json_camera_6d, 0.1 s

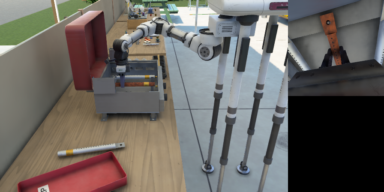R -120 -67 1401, 2 89 45, 3 -45 89, 23. Base. Camera 674, -3 -89 -45
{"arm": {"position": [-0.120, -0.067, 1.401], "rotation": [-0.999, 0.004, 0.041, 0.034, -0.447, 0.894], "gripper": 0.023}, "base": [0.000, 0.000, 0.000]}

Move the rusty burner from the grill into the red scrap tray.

{"arm": {"position": [-0.121, -0.114, 1.377], "rotation": [-0.999, 0.006, 0.042, 0.035, -0.448, 0.893], "gripper": 0.000}, "base": [0.000, 0.000, 0.000]}
